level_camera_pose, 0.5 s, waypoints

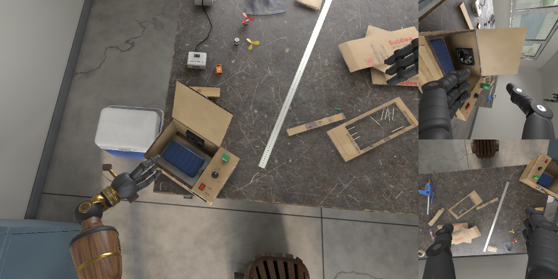R 434 461 281, 0 100 0, -100 0 8, 126, tips 0 -75 145, 23 74 147, 0 74 147, -23 74 147. L -177 858 182, 69 30 66, 26 -95 17, 66, tips 0 43 145, 23 -41 147, 0 -40 147, -23 -40 147. Camera 1117, 0 95 30, 100 0 0
R608615320500600500400500508126t500500500i500500500m500500500r500500500 L456715296569530566526405517066t500500500i500500500m500500500r500500500

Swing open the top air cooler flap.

R608615321 L451733290571531564523405520066i500501500
